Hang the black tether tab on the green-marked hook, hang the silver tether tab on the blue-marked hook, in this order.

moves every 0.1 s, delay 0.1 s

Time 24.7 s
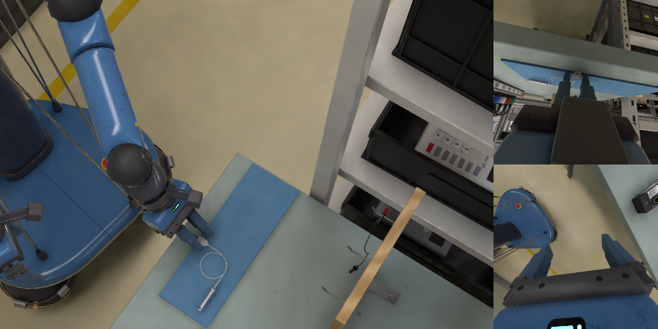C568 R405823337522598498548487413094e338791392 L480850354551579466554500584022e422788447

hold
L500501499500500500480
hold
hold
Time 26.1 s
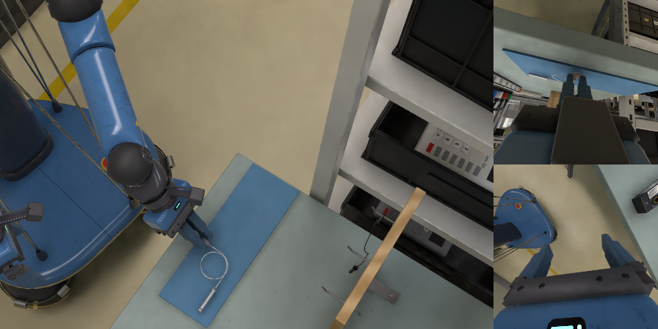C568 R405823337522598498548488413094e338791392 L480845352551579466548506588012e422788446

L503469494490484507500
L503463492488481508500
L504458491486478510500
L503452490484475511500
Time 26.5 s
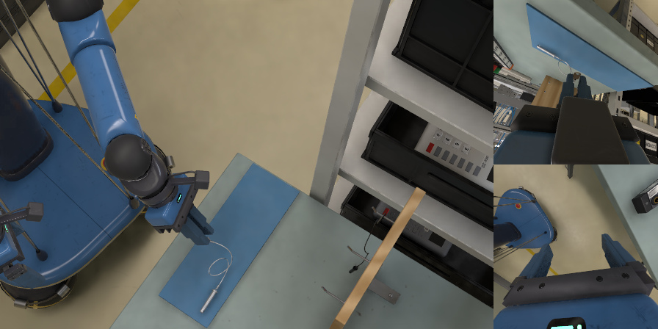C568 R405823337522598498548488413094e338791392 L481830350552579466522526594012e423787443

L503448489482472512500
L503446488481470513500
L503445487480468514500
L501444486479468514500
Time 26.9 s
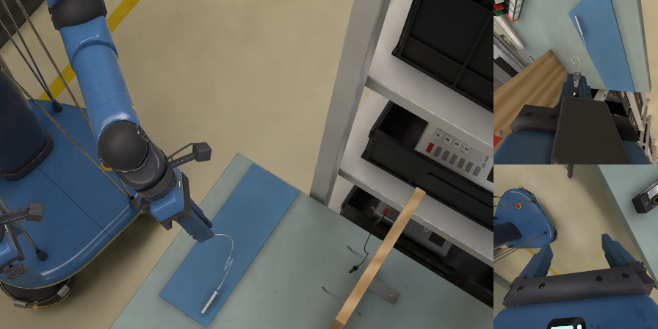C568 R405823337522598498548488413094e338791392 L483807345551579466475552582012e426783434

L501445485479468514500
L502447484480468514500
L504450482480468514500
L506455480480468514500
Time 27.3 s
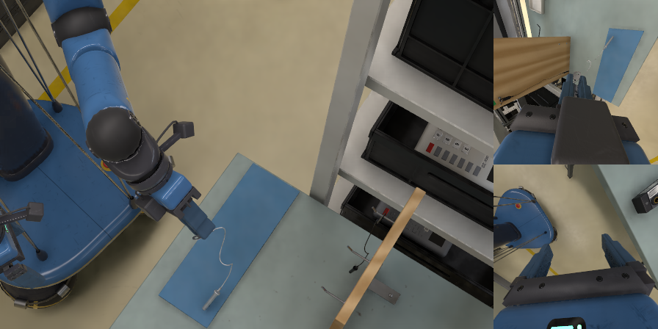C568 R405823337522598498548488413094e338791392 L484783338551579466431561539012e431776421

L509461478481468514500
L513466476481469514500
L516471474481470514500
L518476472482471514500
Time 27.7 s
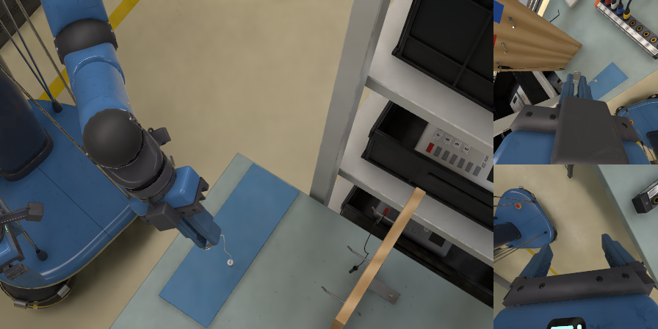C568 R405823337522598498548487413094e338791392 L489767328551580468414548484012e437763407

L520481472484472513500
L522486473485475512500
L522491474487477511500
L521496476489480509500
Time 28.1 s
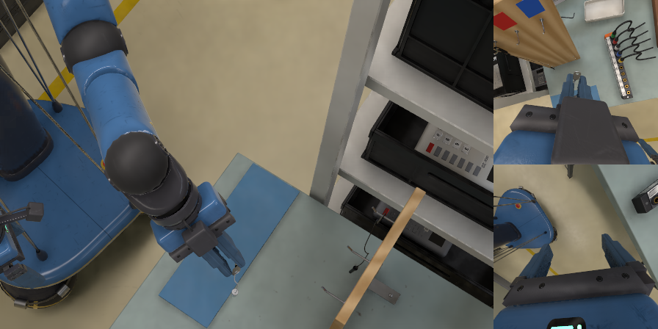C568 R405823337522598498548487413094e338791392 L498760315548582469423523440012e444748397

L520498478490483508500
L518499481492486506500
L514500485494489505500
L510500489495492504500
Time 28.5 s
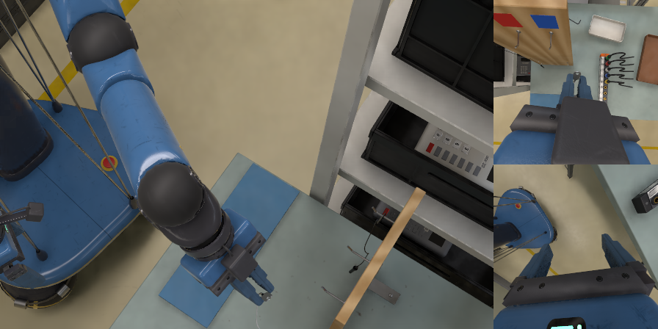C568 R405823337522598498548487413094e338791392 L507759306547583470439506421012e449736392

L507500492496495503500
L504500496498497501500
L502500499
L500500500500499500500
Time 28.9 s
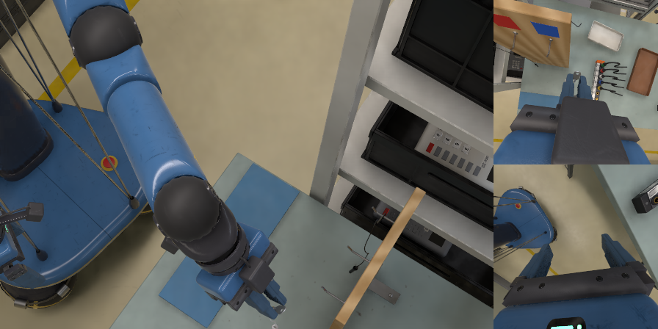C568 R405823337522598498548488413094e338791392 L510759303546584470445500416012e450732391

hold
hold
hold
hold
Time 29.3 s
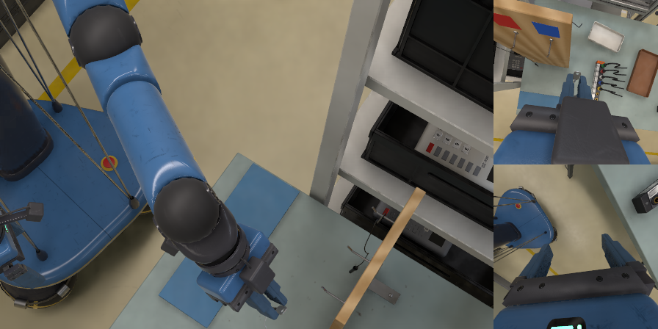C568 R405823337522598498548488413094e338791392 L510759303546584470446500416012e450731390

hold
hold
hold
hold
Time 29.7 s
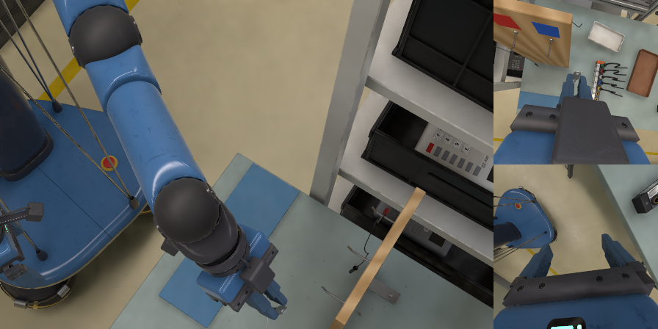C568 R405823337522598498548488413094e338791392 L510759303546584470446500416012e450731390

hold
hold
hold
hold
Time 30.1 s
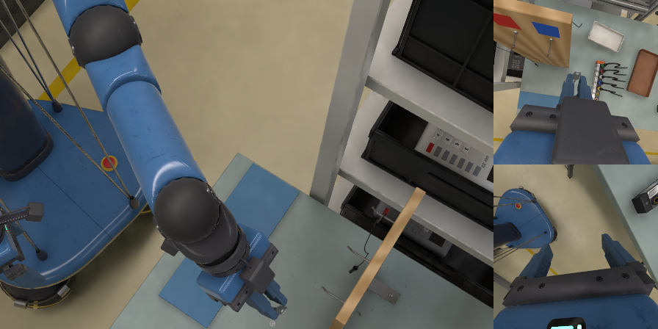C568 R405823337522598498548488413094e338791392 L510759303546584470446500416012e450731390

hold
hold
hold
hold
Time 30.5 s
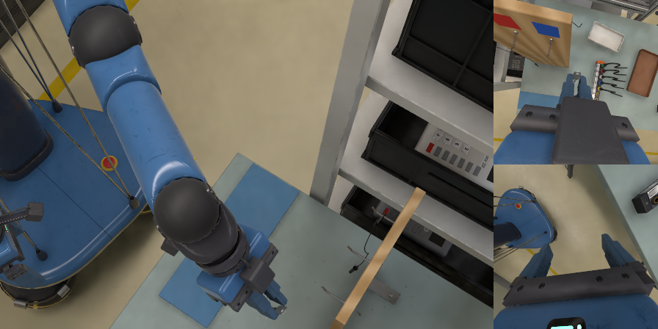C568 R405823337522598498548488413094e338791392 L509759303546584470446500416012e450731390

hold
hold
hold
hold
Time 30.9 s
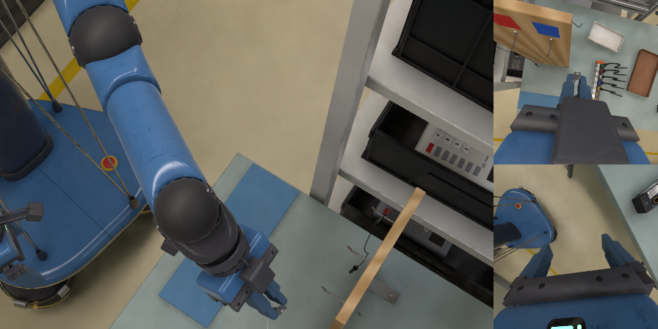C568 R405823337522598498548488413094e338791392 L510759303546584470446500416012e450731390

hold
hold
hold
hold
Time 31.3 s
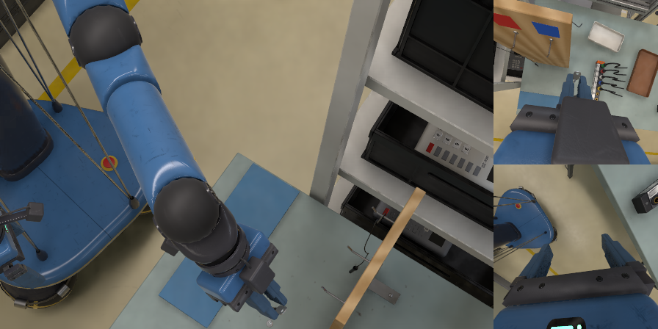C568 R405823337522598498548488413094e338791392 L510759303546584470446500416012e450731390

hold
hold
hold
hold
